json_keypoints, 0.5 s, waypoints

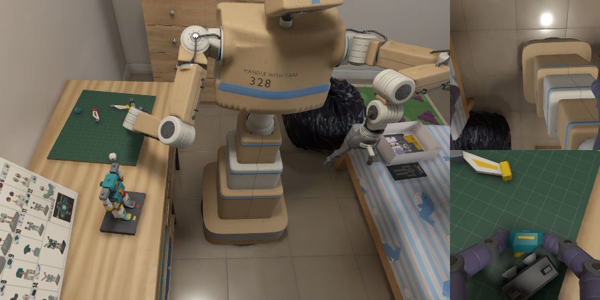R -59 -551 806, -67 -20 -71, -28 96 0, 27, tips 0 -22 146, 0 22 147. L 346 221 1026, 0 0 -100, 0 -100 0, 126, tips 0 75 146, 0 -74 147. Base. Camera 874 -273 1784, -61 9 -79, 6 100 7
{"right": {"points": [21.1, -527.4, 891.3, -52.9, -573.7, 805.7, -66.0, -528.8, 805.4], "thumb": [0.0, -21.8, 146.0], "index": [0.0, 21.5, 146.8]}, "left": {"points": [346.1, 220.7, 1146.0, 345.8, 147.6, 1026.0, 345.8, 293.7, 1026.0], "thumb": [0.0, 74.6, 146.0], "index": [0.0, -74.0, 146.6]}, "base": [0.0, 0.0, 0.000]}

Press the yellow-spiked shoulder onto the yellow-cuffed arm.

{"right": {"points": [21.7, -528.1, 891.0, -54.6, -566.2, 805.3, -63.0, -537.6, 805.2], "thumb": [0.0, 20.9, 118.6], "index": [0.0, -34.3, 100.4]}, "left": {"points": [345.9, 220.7, 1146.1, 345.7, 147.6, 1026.2, 345.6, 293.7, 1026.1]}, "base": [0.0, -0.1, 0.000]}
